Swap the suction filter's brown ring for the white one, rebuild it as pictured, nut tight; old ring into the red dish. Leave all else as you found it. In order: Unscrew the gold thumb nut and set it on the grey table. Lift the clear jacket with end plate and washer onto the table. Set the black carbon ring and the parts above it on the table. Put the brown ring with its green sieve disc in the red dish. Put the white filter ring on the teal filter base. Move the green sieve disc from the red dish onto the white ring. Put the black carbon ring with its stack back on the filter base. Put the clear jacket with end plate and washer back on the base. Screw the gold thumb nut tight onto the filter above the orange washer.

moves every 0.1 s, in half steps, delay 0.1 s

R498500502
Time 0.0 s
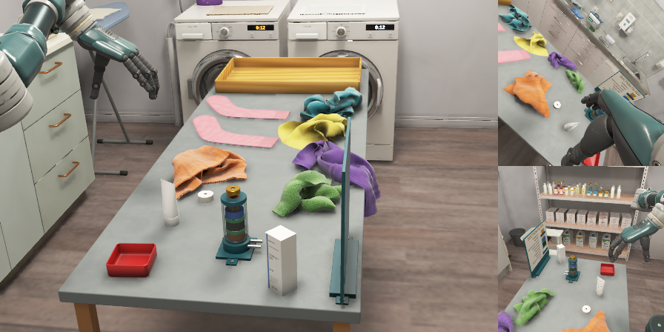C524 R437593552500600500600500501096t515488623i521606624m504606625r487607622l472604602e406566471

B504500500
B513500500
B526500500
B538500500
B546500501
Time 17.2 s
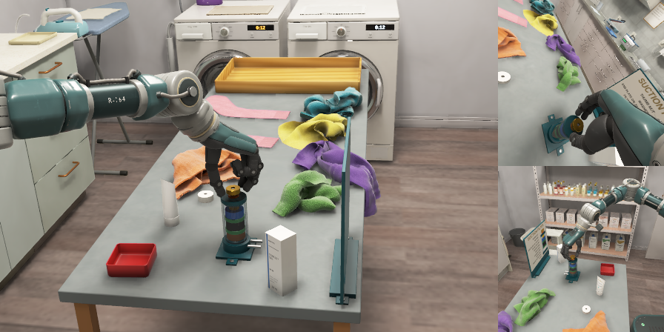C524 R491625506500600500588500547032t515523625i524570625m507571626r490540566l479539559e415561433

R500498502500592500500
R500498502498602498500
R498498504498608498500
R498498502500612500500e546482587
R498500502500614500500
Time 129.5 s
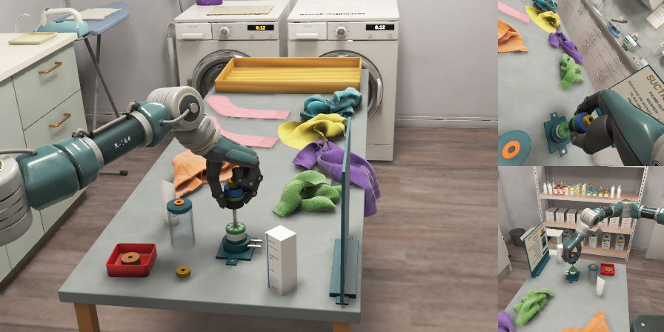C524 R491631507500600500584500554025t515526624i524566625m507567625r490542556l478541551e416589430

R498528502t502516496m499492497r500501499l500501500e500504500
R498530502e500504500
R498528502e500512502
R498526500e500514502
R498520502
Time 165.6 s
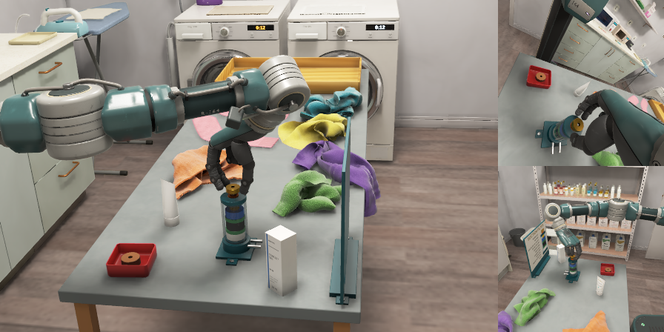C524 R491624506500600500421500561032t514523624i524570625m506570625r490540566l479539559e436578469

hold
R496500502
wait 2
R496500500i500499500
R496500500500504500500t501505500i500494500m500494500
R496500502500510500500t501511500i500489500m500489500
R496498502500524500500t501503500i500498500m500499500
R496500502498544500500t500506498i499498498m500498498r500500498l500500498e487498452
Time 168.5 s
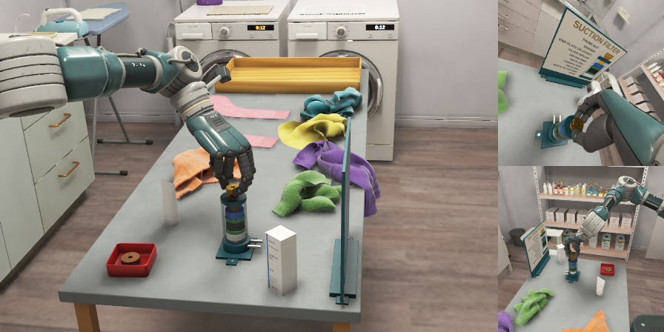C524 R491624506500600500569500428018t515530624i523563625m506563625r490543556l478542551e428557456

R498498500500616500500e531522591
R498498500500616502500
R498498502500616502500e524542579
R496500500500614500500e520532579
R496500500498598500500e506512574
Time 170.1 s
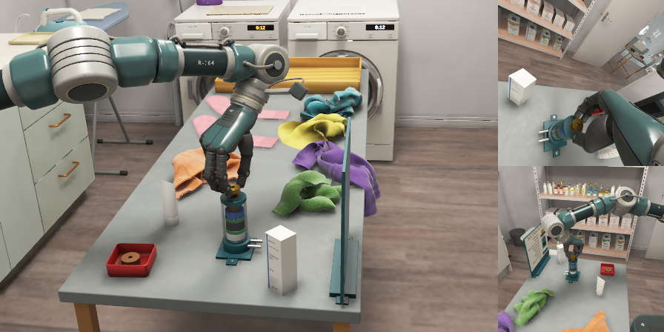C524 R491624506500600500429500430021t515528624i524564625m506563624r490543556l478542551e436563490

R498500502500454500500t500497500i500503500m500503500
R498498500500432500500t500496500i500503500m500503500e487458480
R498500500500408500500t500497500i500503500m500503500r500499502l500499501e483456458
R496498500500394500500m500503501r500499504l501497503e484468432
R498498502500390500500t500499500r500497505l501498505
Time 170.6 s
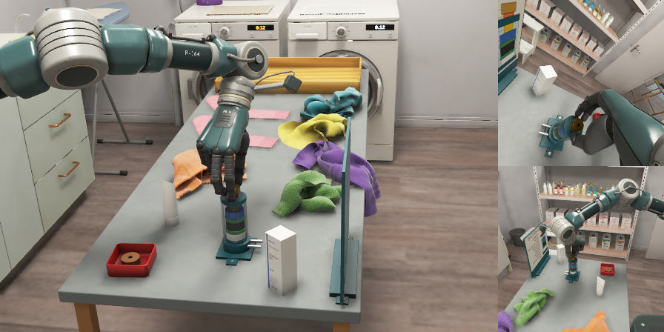C524 R491624506500600500471500404029t515524624i524569625m506567624r490542556l478541551e433554484

R498498502500388500500i500501500m500502501r500499506l500499503
R498498502500388500500l500500502
R498498502500388500500r500501503l500500502
R498498502502388500500r500500502
R498500502502388500500r500500502l500500502e459506403
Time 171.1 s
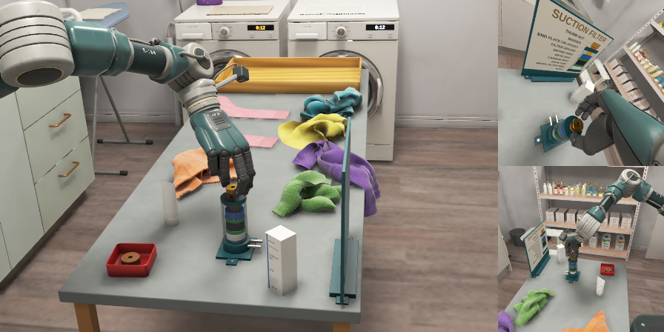C524 R491624506500600499565500424031t515524624i524570625m506570625r490541564l478539556e426548462

R498500500500390500500
R496500500500394500500l501500502e460524415
R498500500500400500500
R500500500502408500500
R500500500502416500500
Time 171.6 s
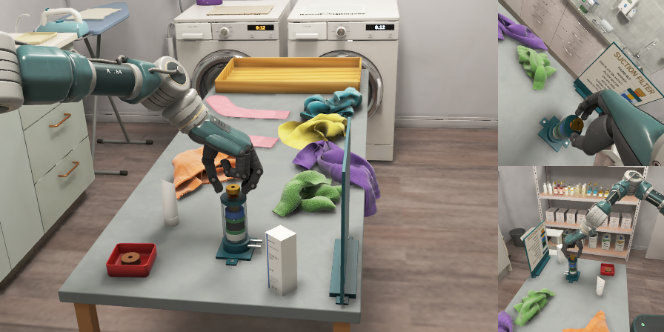C524 R490624506500600499599500510031t515524624i524570625m506570625r490541566l479539559e416552440

R500500498502420500500
R500500498500422500500
R500500498500422500500
R498500500500422500500
R498500500500418500500
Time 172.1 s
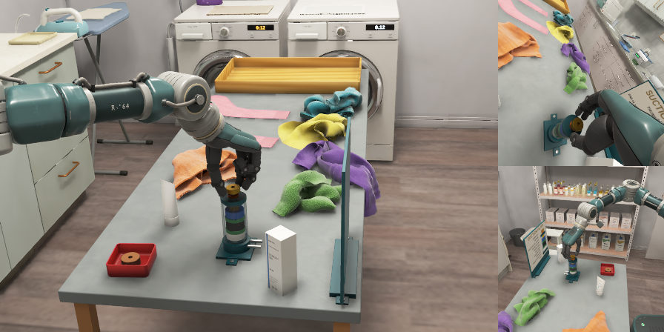C524 R491624506500600499568500573032t515524624i524570625m506570625r490541566l479539559e415565432

R498500502500408500500
R498500502500400500500e550542555
R498500502500392500500
R498498502500388500500e561518600
R496500502500386500500
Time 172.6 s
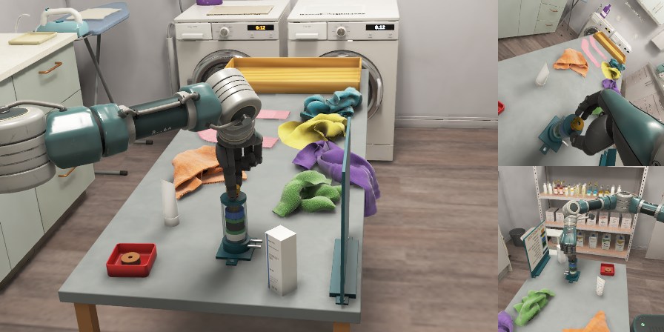C524 R491624506500600500492500600032t515524624i524570625m506570625r490541566l479539559e425576442

R496498502498394500500
R496498502498418500500
R498498502498444500500
R498498500498472500500
hold
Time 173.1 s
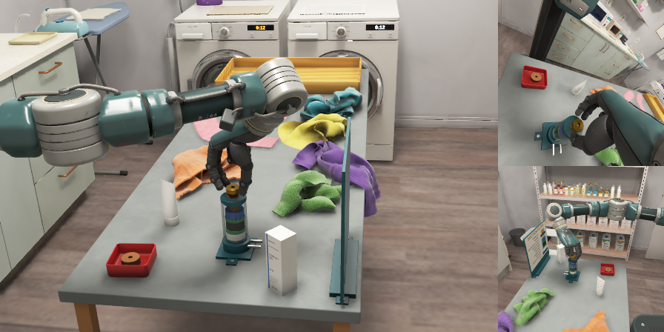C524 R491624506500600501423499564032t515524624i524570625m506570625r490541566l479539559e436578467

hold
hold
R496500502498504500500t500503500i500496500m500496500
R496500502498510500500t500509500i500490500m500490500e496494492
R498500502498526498500t500501500i500499500m500499500
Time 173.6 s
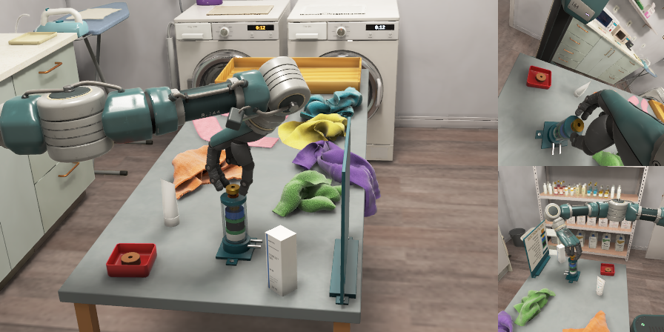C524 R491624506500600500421500561030t515524624i524569625m506569626r490541566l479539559e436578469

R498498500500544498500t501507499i499497499m500497499r500500499l500500499
R498500500500574498500t501511497i499496498m500495497r500500497l500500497
R498500500500598500500t502516496i499492498m500492497e455496393
R496498502500612500500t502515496i499492498m500491497r500500497l501500497
R498498502500616498500r500500497
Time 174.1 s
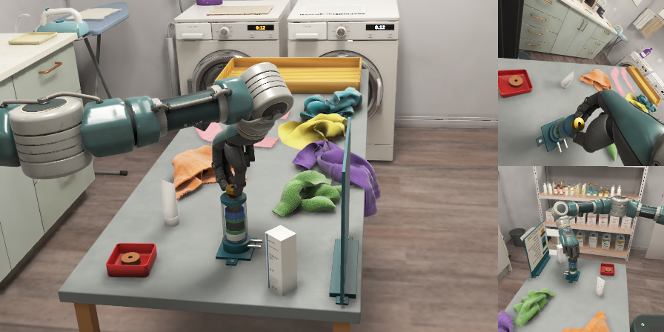C524 R491624506500600499460501592019t515531624i524564625m506565625r490541564l479539557e430577451

R498498502500610498500r500500497l501501498e440470418
R498498502502604498500r500500497l500500498e448448442
R500498502502596498500r500500497l500500498
R500498502500586498500
R500498502500578498500r500501498l500501498e482438501
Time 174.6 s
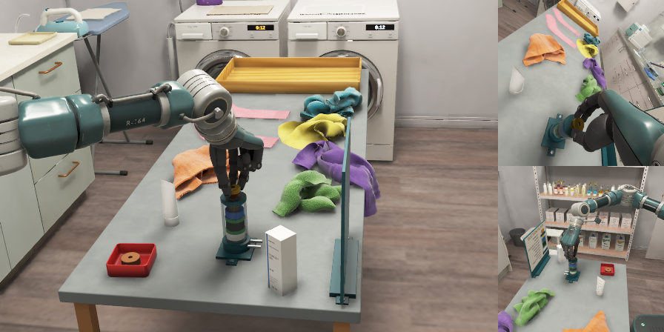C524 R490624506499600499551501586018t515531624i524564625m507564625r490540559l479539554e416568433

R500498502500576498500
R500498502500576498500t500511497i499494499m499494498r499501498e497454520
R500498502500576500500t500510497i499495499m499495498l500501499e510492516
R500500502500584500500r499501499e522522515
R500500500500598500500t500512497i499494498e535524531
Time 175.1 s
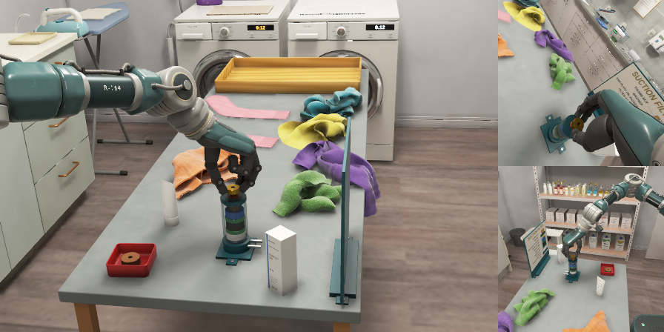C524 R490624506500600500594500535018t516530624i524564625m506564625r490541557l479541551e415556436

R500498500498610498500t500515496i499493498m500494498r500502499l500501500
R500498502498614498500t500516495
R500498502500616498500e547486591
R500498500500616500500
R498498500498616502500e541496603
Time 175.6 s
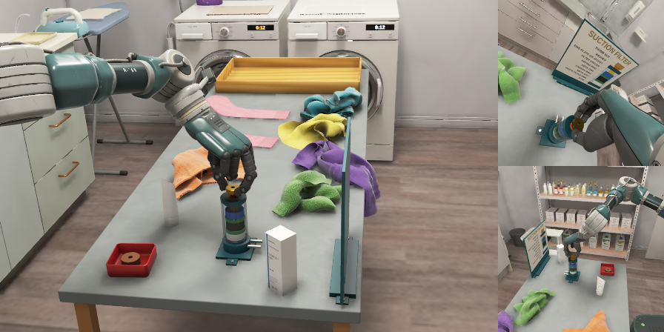C524 R491624507500600500584500445018t515530624i524563625m506563625r490543556l478542551e425557451

R498500500498616502500
R498498500500616500500e531520591
R498498500500616500500
R498498500500616500500
R496500500498616502500e516532582
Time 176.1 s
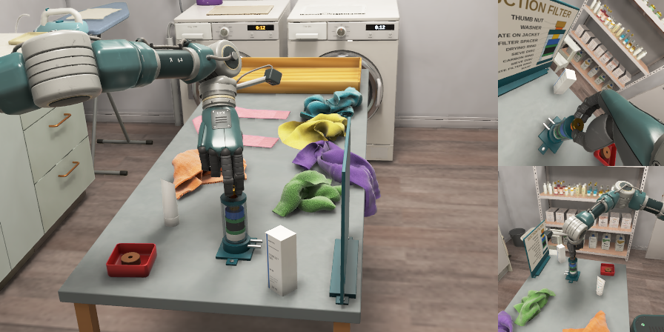C524 R491624507500600500497500400018t514530624i524563625m506563625r490543556l478542551e434560474

R494500500498600500500e510510580
R496498502500576500500e500500566
R496498502502546498500
R496498502500520498500e499502522
R496498502500504500500
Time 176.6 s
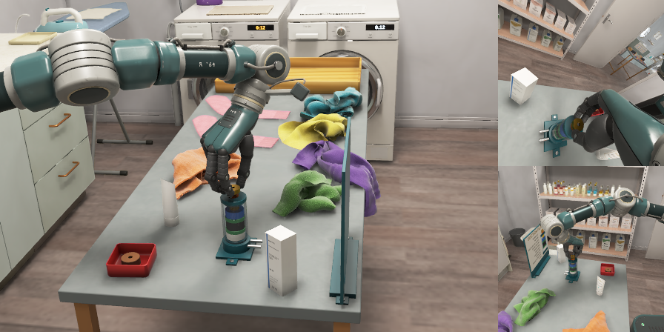C524 R491624506500600500428500431018t514530624i524563625m506563625r490543556l478542551e436564490

R496498502
hold
R496498500500496500500t501508498i499497499m500497499
R496500500500492500500t500501500i500501500m500500501
R496500502502488500500t500499500m500501500
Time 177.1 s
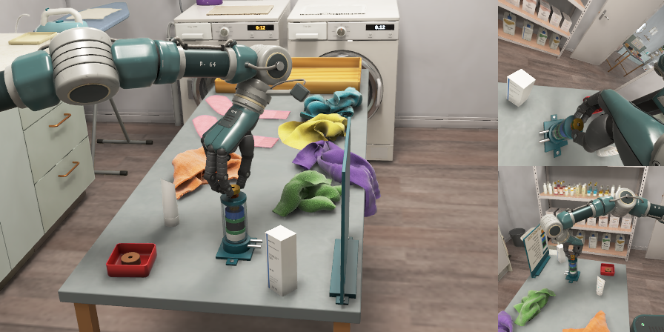C524 R491624506500600499426499432018t514530624i524563625m506563625r490543556l478542551e436563491

R498500502502484500500t500499500i500502500m500502500
R498500502500472500500t500498500i500502500m500503500
R498500502500456500500t500498500i500503500m500503500
R498498502500434500500t500496500i500505500m500505500r500498504l501498502
R498498500500410500500r500499503l500499503
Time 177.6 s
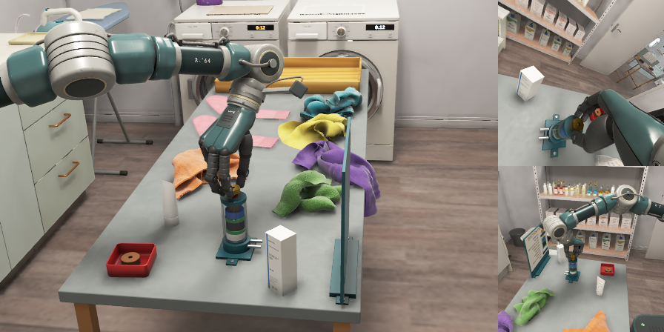C524 R491625506500600499442499418025t515527624i524566625m506567626r490543556l478542551e435560489

R496498500500394500500r500498507l501498506e482460433
R496498500500390500500r500500504l500500504e482476415
R498498502502388500500r500500504l500500502
R500498502500388500500r500500502l500500502e470476417
R498498502500388500500r500500502
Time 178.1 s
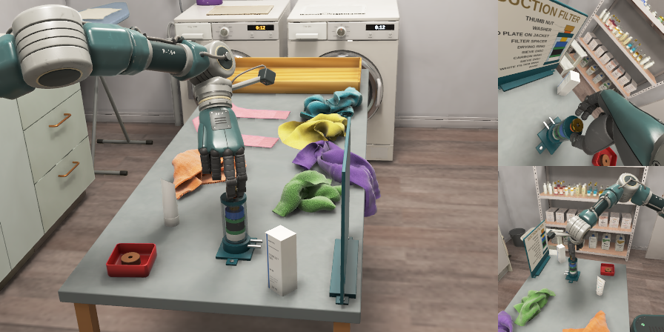C524 R491625506500600500528500404032t514523624i524570625m506570626r490542563l478540557e430551472

R496498502500390500500e463490409
R498500500500390500500r500499501l501500501
R498500500500388500500r500499501e459514405
R498502500502392500500
R498498500502400500500l500499501e464528427
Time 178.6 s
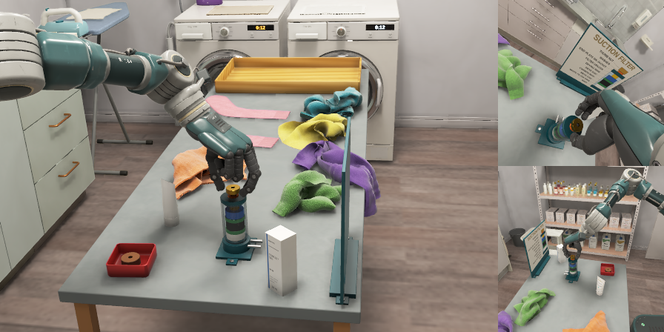C524 R491625506500600499596500472032t514523624i524570625m506570626r490541565l479540559e420549448

R498500500502406500500
R500498500500414500500
R500500500500420500500
R500500500500424500500
R500502498500424502500
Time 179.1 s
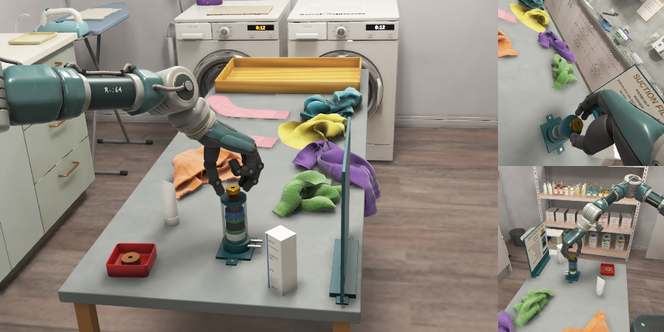C524 R490624506500600499586500551032t514523624i524570625m506570626r490540566l478539560e414558434

R498500500500422502500
R498500500500418500500
R498500502500408500500
R498500502500400500500
R498500502502392500500e556534574
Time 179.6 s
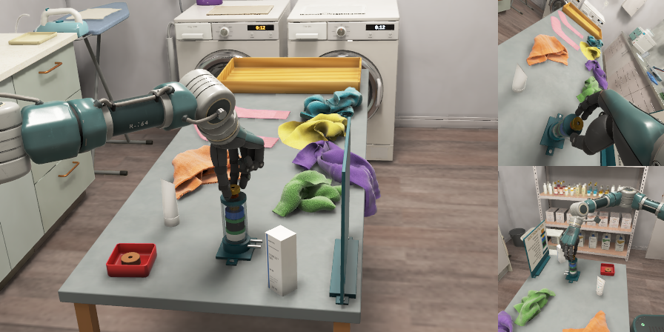C524 R491624506500600499531501595032t514523624i524570625m506570626r490540566l478539560e419572435

R496498502500388500500
R496498502500388500500
R496500504498394500500e554506624
R498500502498414500500
R498496502498440500500
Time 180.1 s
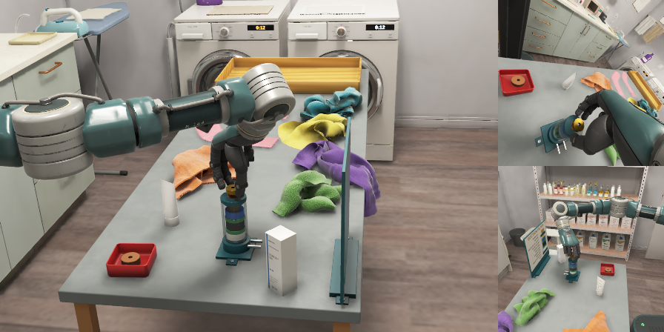C524 R490625506500600501440499580032t514523624i524570625m506570626r490540566l478539560e433578458

R496496500498470500500
R496498500
hold
R498500500498500500500
hold
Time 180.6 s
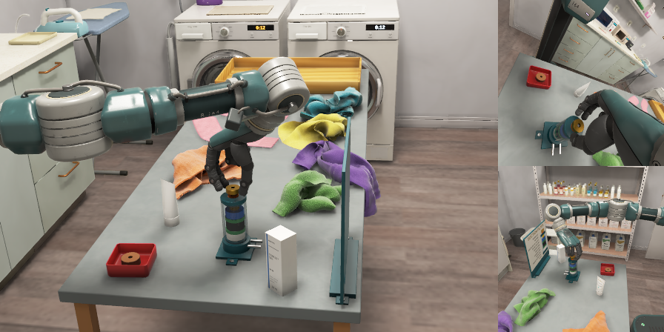C524 R490624506500600500421500561032t514523624i524570625m506570626r490540566l478539560e436578468

hold
R498500502498504500500t501503500i500497500m500496500
R498500502500510498500t501509500i500491500m500490500
R498498502500526498500t501502500i500498500m500499499
R496498500500544500500t500508498i499497499m500497498r500500499l500500499e487498450
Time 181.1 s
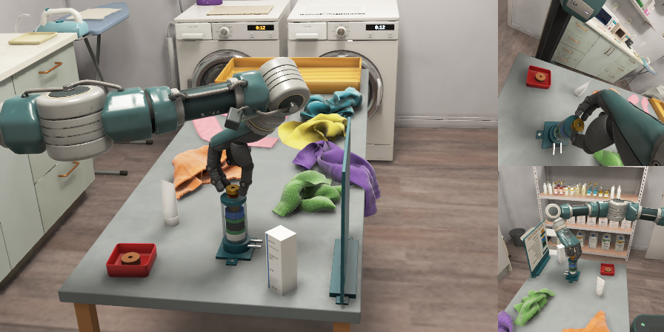C524 R491624506500600500422500563024t515527624i524567625m506566626r490540566l478539560e436578468

R496500500500574500500t501512496i499496498m500495497r500500497l501500497
R498500502500598498500t501516496i499493498m500492498e455494391
R498498502500612498500t502515496i499493499m500492498r500500497l501501497
R498498502500614498500m500491497r500500497l501501497e439480400
R498498502500612498500t501513496i499493498
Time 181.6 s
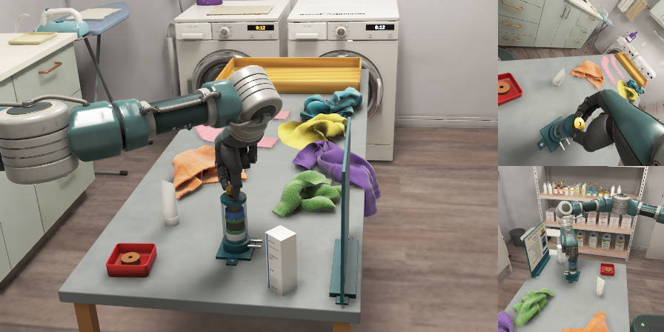C524 R491625506500600499480501598018t515532624i523564625m506565625r490540562l479539556e427576446

R500498502502608498500r500500497l500500498e450454443
R500498502502596498500l500500498
R500498502500584498500r500501497l500500498e472436487
R500498502500578498500
R500498502500576498500t500512497i499495499m499493498l500501499
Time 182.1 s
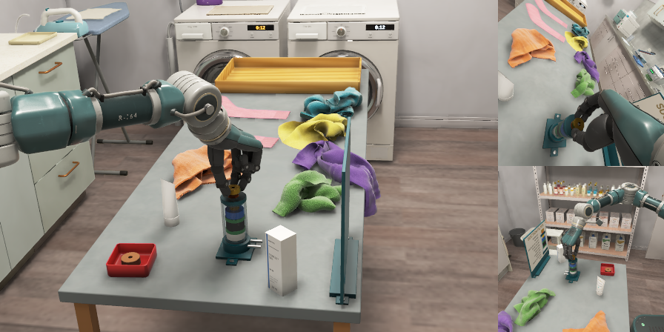C524 R490625506500600499563501577018t516531624i523563625m507564625r490540558l479540553e415565433

R500498502500574500500t500514495i499494498m499492497r499501499l500501499e499458520
R500498502500574500500t500511497i499496499m500494498l500501499e509486518
R500498500500584500500t500509497i500497499m500495498r500501499l500501499e522520517
R500498500500598498500r500501499e535524533
R500498500498610498500t500511497i499496499m500494498
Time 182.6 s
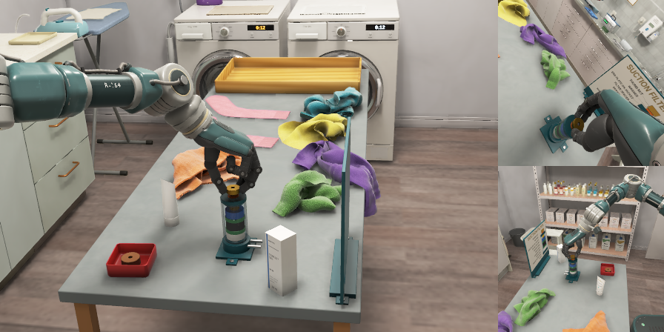C524 R490625506499600500598501521018t516531624i523564625m506564625r490542557l478541551e416557437

R500498502498614498500t500513496i499495498m500493497
R500498502500616500500t500515495i499494498r500501500e549488593
R500498500500616500500
R500498500498616500500e541496603
R498498500498616500500i499496499
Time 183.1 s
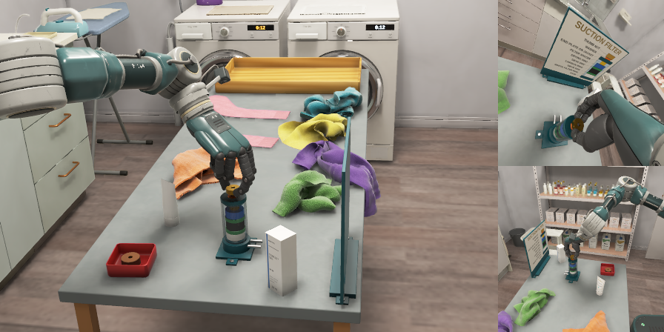C524 R491625506500600500571500429018t516530624i524562624m507563625r490543556l478542551e428557456

R498496500500616500500e531518593
R498498500500616500500
R498498500500616500500
R496500500500616502500e518536581
R496498500500602502500e508514580
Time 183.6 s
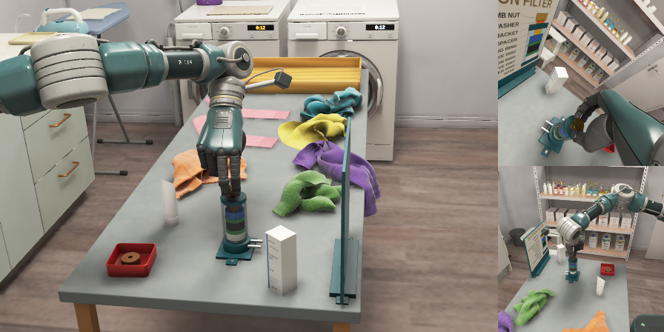C524 R491625506501600499476500403018t515530624i523562624m507564625r490543556l478542551e435563478

R496498502500576500500e500500566
R496496502500546498500
Re499502520
R496498502
R496498502502500500500
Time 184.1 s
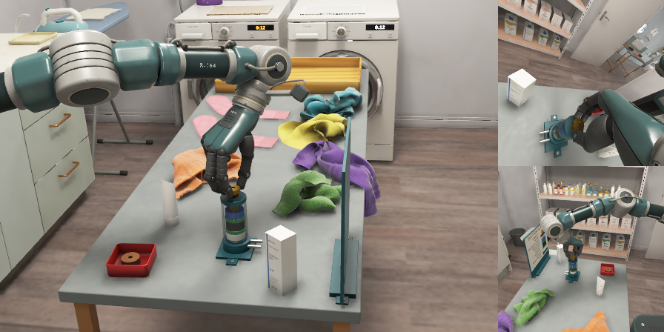C524 R491625506500600499426499432018t515530624i523562625m507564625r490543556l478542551e436564490

R496498502
hold
R496498502500496500500t501508498i500498499m500496498
R498498502500492500500t500499500i500499500m500499500
R498498502500488500500i500501500m500501500
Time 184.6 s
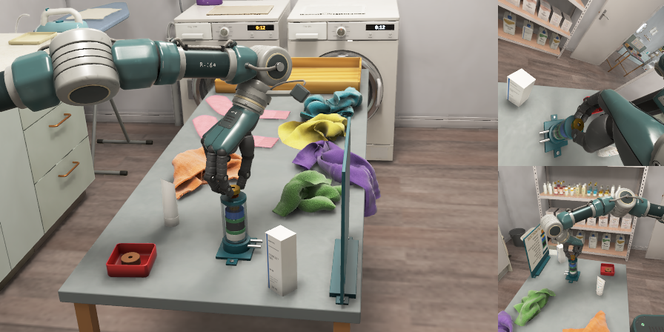C524 R491625506500600499426499432018t515530624i524563624m507564625r490543556l478542551e436564491

R498498502502484500500t500499500i500502500m500502500
R498500502502472500500t500498500i500502500m500502500
R498500502500456500500t500498500i500503500m500503500
R498498502500434500500t499497500m500503500e487458482
R496498500500412500500i500503500m500503500r500499502l500499501e483454458
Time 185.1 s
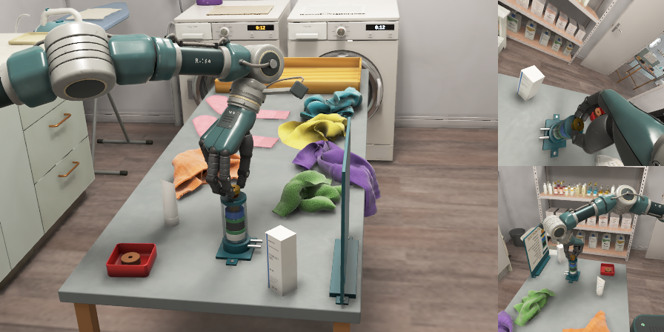C524 R491625506500600500442500418024t515527624i524566625m507567625r490543556l478542551e435560489

R496498500500396500500t500498500i500503500r500498506l501498505e484466432
R498500502500388500500t500498500r500499504l500499504e482478415
R500498502500388500500r500497504l500499503
R498498502500388500500i500501501r500498504l500500502
R496498502500388500500e464478413
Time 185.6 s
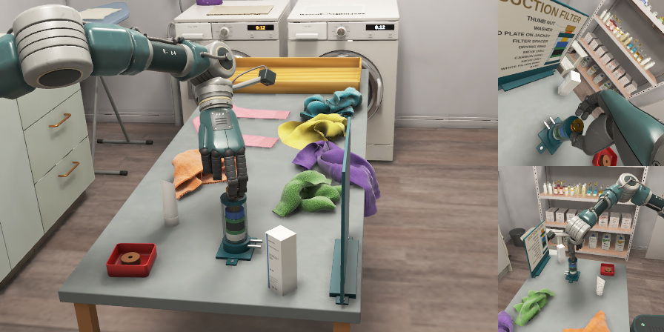C524 R491625506500600499528500404031t515524624i524569625m507570625r490541561l478540555e430551472

R496498502502388500500l501500502
R496498502500390500500r500501502e459502405
R498500500500390500500l500500502
R498502500500392500500l500500502e460524413
R498500500502400500500
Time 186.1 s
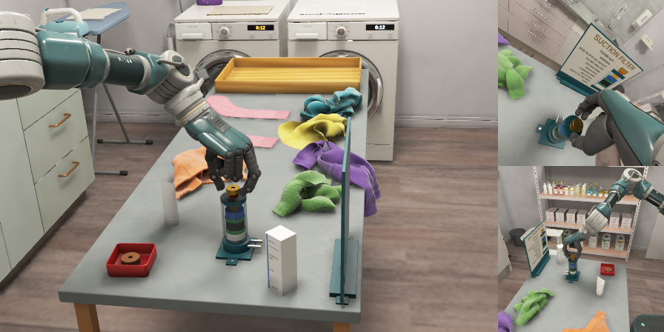C524 R491624506500600499596500472031t515524624i524570626m507570625r490540566l479540558e420549449

R498500500502406500500
R500500500502416500500
R502500498500422500500
R500500500500426500500
R498500500500424502500
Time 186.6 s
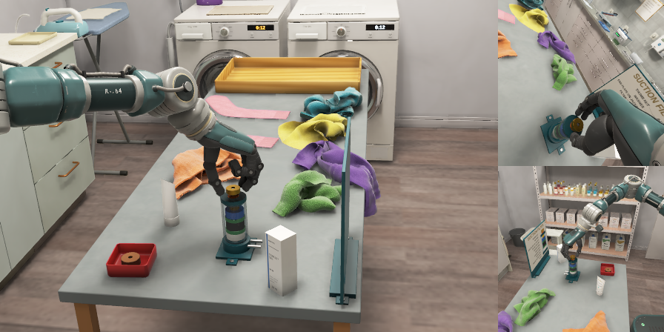C524 R490624506500600499586500550031t515524624i524570626m507570625r490540566l479539559e414558434

R498500500500422502500
R498500500500420500500
R498500500500410500500
R498500500500400500500e543544547
R498500502500394500500
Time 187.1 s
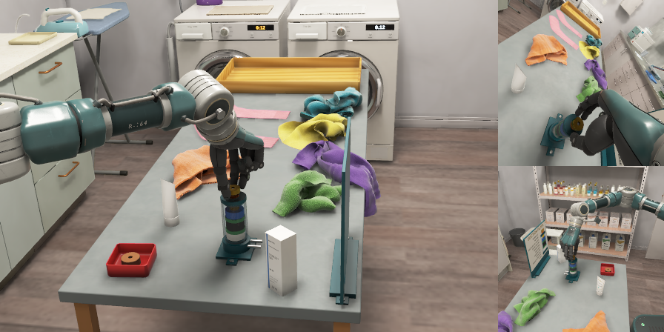C524 R491624506500600499533501594031t515524624i524570626m507570625r490540566l479539559e419572435

R498498504500390500500
R496500504500386500500e565514616
R496500502500390500500
R498496502498412500500
R496496502498438500500
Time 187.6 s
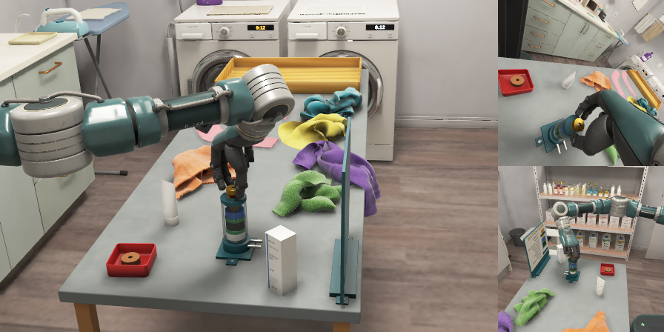C524 R491625506500600501441500581031t515524624i524570626m507570625r490540566l479540559e433578458

R496498500496468500500
R498500498496488500500
R498500500498498500500
hold
Rt500501501i500496500m500498501
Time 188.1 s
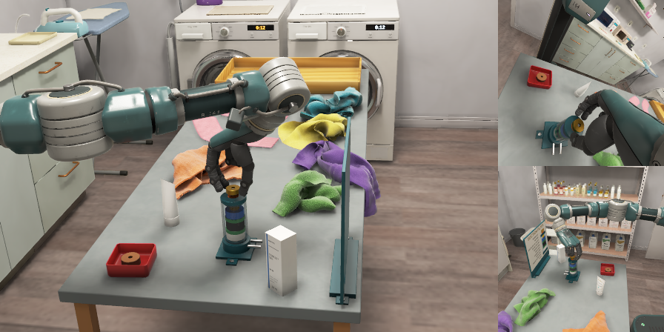C524 R490624506500600500420500560031t515524624i524570626m507570625r490540566l479540559e436578469

R498500502498504500500t500507501i500491500m500492501
R498500502498510500500t500511500i500494500m500490500
R498498502500526498500t500506500i500493500m500494500
R496498500500544498500t500503499i500497499m499497499e484494444
R496500500500574498500t501509497i499495498m499494497r500500498l500500499
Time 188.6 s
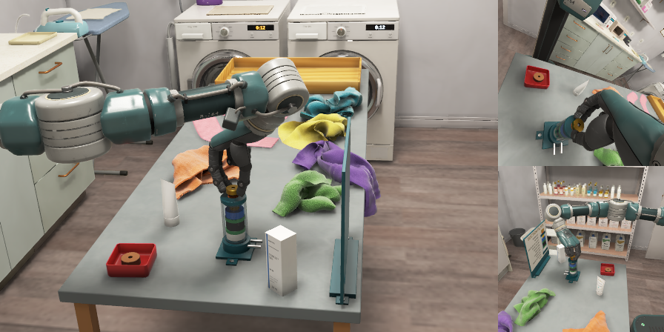C524 R491625506500600499426500567020t515529625i524563626m507564627r490540566l479540559e436578466

R498500500500600498500t502516495i498493497m499491495r500500497l501500497
R500498500502614498500t502517495m499490496r500500497e441492384
R500498500500616498500i499493498m500490496r500500497l501501497
R500498502500612498500i499492498r500500497e444470422
R502498502502608498500t500514495r500500497l500500498e450450445
